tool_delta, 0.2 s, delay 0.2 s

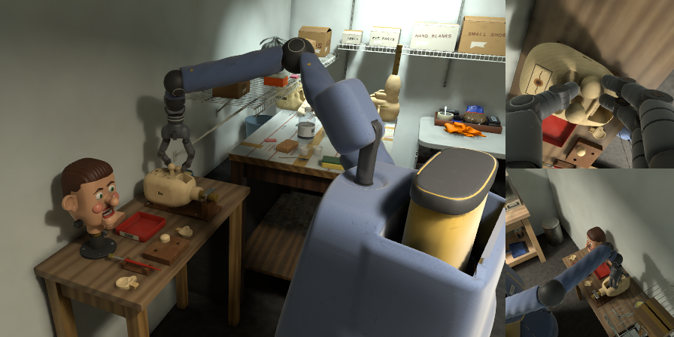R -277 648 1476, -1 100 1, 100 0 6, 30, tips 0 -27 177, 15 25 178, -15 25 178. Base. Camera 813, 1 41 91, 100 -3 0

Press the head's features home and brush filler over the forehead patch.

R500501492500500500489t500506499i500494499m500495500 B500500500
